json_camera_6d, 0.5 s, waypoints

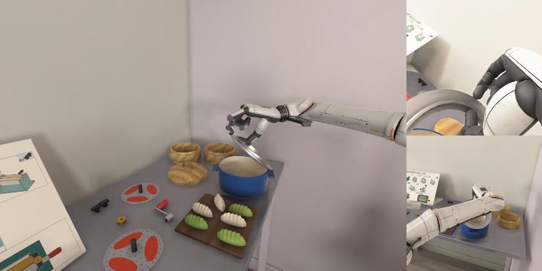R 115 9 720, -65 73 20, -76 -62 -20, 12, tips 25 42 155, 25 88 157, 9 63 95, -14 59 85, -30 57 77. Base. Camera 428, 0 -96 -29
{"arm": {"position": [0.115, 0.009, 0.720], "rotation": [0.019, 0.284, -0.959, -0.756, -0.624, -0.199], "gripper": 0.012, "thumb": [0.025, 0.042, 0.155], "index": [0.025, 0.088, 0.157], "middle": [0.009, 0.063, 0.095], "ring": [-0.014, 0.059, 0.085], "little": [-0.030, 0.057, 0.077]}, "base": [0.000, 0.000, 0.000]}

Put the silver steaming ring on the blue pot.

{"arm": {"position": [0.083, 0.064, 0.737], "rotation": [0.011, 0.284, -0.959, -0.940, -0.324, -0.107], "gripper": 0.000, "thumb": [0.025, 0.047, 0.153], "index": [0.026, 0.085, 0.156], "middle": [0.009, 0.063, 0.094], "ring": [-0.014, 0.059, 0.085], "little": [-0.030, 0.057, 0.076]}, "base": [0.000, 0.000, 0.000]}
